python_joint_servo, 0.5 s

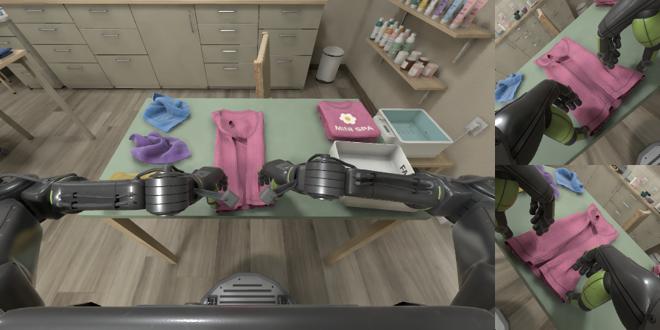R joints 61 44 -78 136 36 -76 67, 374 -61 51, 0 10 -99, 91 41 4, 40, tips 15 19 124, 21 75 125, 4 74 125, -13 75 122, -28 77 109. L joints 62 44 -81 141 32 -87 82, 354 77 51, -1 -11 -99, -98 20 -2, 40, tips 15 -19 125, 21 -74 126, 4 -74 125, -13 -75 122, -28 -76 109. Torso joints 360. Base. Head 0 52. Camera 97 0 521, 62 0 -79, 0 -100 0
right.servo_j([1.059, 0.774, -1.355, 2.367, 0.624, -1.331, 1.163])
right.gripper.move(0.040)
right.move_thumb(0.015, 0.019, 0.124)
right.move_index(0.021, 0.075, 0.125)
right.move_middle(0.004, 0.074, 0.125)
right.move_ring(-0.013, 0.075, 0.122)
right.move_little(-0.028, 0.077, 0.109)
left.servo_j([1.078, 0.768, -1.409, 2.460, 0.561, -1.520, 1.430])
left.gripper.move(0.040)
left.move_thumb(0.015, -0.019, 0.125)
left.move_index(0.021, -0.074, 0.126)
left.move_middle(0.004, -0.074, 0.125)
left.move_ring(-0.013, -0.075, 0.122)
left.move_little(-0.028, -0.076, 0.109)
torso.move(0.360)
base.move(0.000, 0.000, 0.000)
head.move(-0.001, 0.906)

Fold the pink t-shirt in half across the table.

right.servo_j([1.044, 0.756, -1.375, 2.358, 0.585, -1.345, 1.165])
right.gripper.move(0.039)
right.move_middle(0.004, 0.074, 0.126)
right.move_ring(-0.013, 0.076, 0.122)
left.servo_j([1.058, 0.754, -1.432, 2.453, 0.507, -1.526, 1.433])
left.move_little(-0.028, -0.077, 0.109)
